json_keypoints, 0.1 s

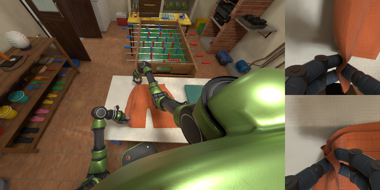R 703 -255 70, 1 3 -100, -47 -88 -3, 0, tips 0 -6 145, 12 10 146, -12 11 146. L 362 6 115, -8 -18 -98, -28 -94 20, 0, tips 0 17 142, 12 4 144, -12 4 143. Base. Head -26 57. Camera 111 -17 839, 48 -24 -85, -43 -90 1
{"right": {"points": [701.8, -258.1, 189.8, 708.1, -245.8, 70.1, 698.8, -263.5, 69.5], "thumb": [0.0, -6.1, 145.1], "index": [11.5, 10.2, 145.6], "middle": [-11.5, 11.0, 146.3]}, "left": {"points": [372.5, 27.1, 233.0, 359.6, -3.8, 117.3, 365.3, 15.0, 113.4], "thumb": [0.0, 17.3, 141.7], "index": [11.5, 4.1, 143.6], "middle": [-11.5, 4.2, 143.2]}, "base": [0.0, 0.0, 0.000], "head": [-0.450, 1.000]}

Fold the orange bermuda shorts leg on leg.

{"right": {"points": [696.7, -268.7, 199.9, 703.4, -255.7, 80.4, 694.0, -273.3, 79.6], "thumb": [0.0, 24.4, 124.3], "index": [11.5, -13.1, 133.5], "middle": [-11.5, -14.6, 133.7]}, "left": {"points": [366.7, 17.5, 249.9, 350.7, -21.1, 136.9, 356.0, -2.5, 131.6], "thumb": [0.0, -4.4, 130.8], "index": [11.5, 21.9, 132.1], "middle": [-11.5, 20.7, 133.1]}, "base": [0.2, -0.1, 0.000]}
